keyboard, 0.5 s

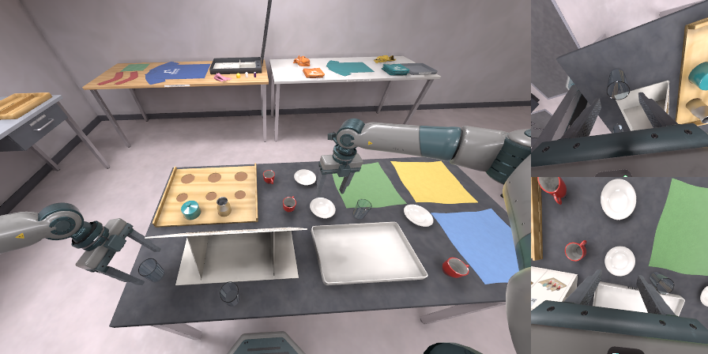R 246 584 485, 0 100 0, 100 0 9, 82. L -375 626 225, 37 93 -5, 12 0 99, 89. Base. Camera 731, -1 72 69, 100 1 0

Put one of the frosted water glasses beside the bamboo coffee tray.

R> d102 f4 s12 e9
